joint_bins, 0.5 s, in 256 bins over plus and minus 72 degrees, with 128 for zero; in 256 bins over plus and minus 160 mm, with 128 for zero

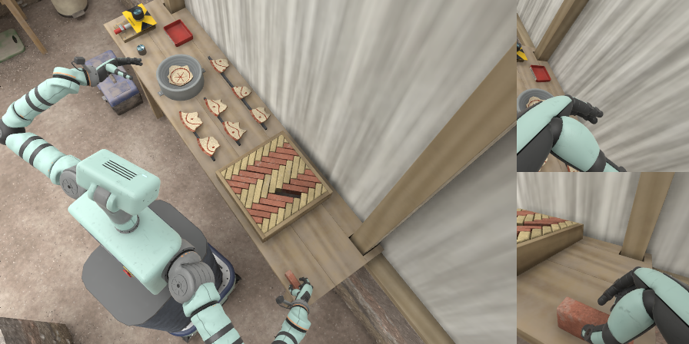R joints -51 80 8 110 -21 15 125, 264 -454 856, 16 56 -81, 96 -27 0, 18, tips 13 18 104, 13 62 105, 5 36 62. L joints -36 86 77 130 113 -55 136, 376 332 1323, 56 -82 -10, -74 -55 38, 81, tips 13 10 103, 18 -89 104, 3 -89 105. Torso joints 281. Base. Camera 20 -487 2343, 30 26 -92, 65 -76 0

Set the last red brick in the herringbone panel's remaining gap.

133 127 123 126 127 128 127 30 128 132 128 128 123 128 128 128 128 128 128 128 128 128 128 128 255 128 128 128 128 128 128 128 128 128 128 128 128 128
